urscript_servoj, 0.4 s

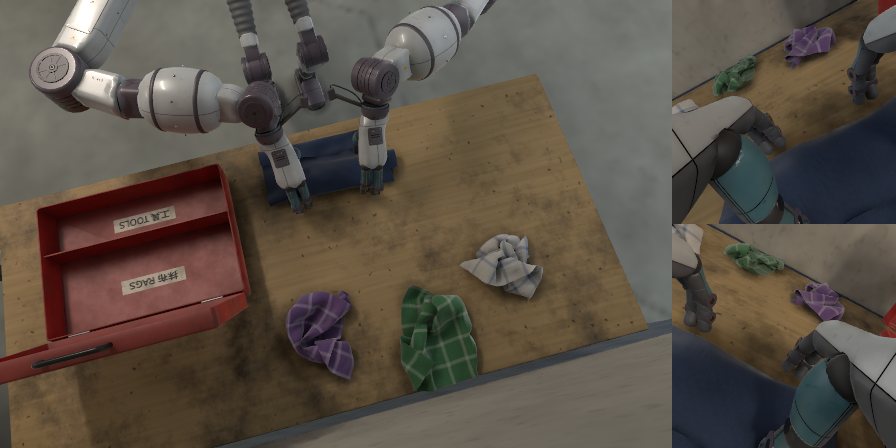R joints 120 45 -88 113 -130 74 -99, 780 -87 831, 2 13 -99, 100 -9 1, 92, tips 21 2 154, 30 115 155, 6 115 154. L joints 103 42 -66 110 49 -76 60, 790 75 831, -1 -14 -99, -100 10 0, 93, tips 22 -1 153, 30 -114 155, 6 -115 155. Torso joints 283. Base. Camera 1272 -104 2020, -29 6 -96, 30 95 -4
servoj([2.0998, 0.7797, -1.5391, 1.9709, -2.2628, 1.2896, -1.7284]) # right
rq_move(57) # right
set_thumb([0.021, 0.002, 0.154]) # right
set_index([0.030, 0.115, 0.155]) # right
set_middle([0.006, 0.115, 0.154]) # right
servoj([1.8043, 0.7356, -1.1600, 1.9205, 0.8636, -1.3335, 1.0538]) # left
rq_move(56) # left
set_thumb([0.022, -0.001, 0.153]) # left
set_index([0.030, -0.114, 0.155]) # left
set_middle([0.006, -0.115, 0.155]) # left
set_torso([0.283])
set_base([0.000, 0.000, 0.0000])

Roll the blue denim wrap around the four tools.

servoj([2.0954, 0.7800, -1.5410, 1.9712, -2.2685, 1.2870, -1.7260]) # right
set_middle([0.006, 0.113, 0.154]) # right
servoj([1.7994, 0.7354, -1.1614, 1.9205, 0.8579, -1.3304, 1.0552]) # left
rq_move(61) # left
set_thumb([0.022, -0.003, 0.153]) # left
set_index([0.030, -0.112, 0.155]) # left
set_middle([0.006, -0.113, 0.155]) # left
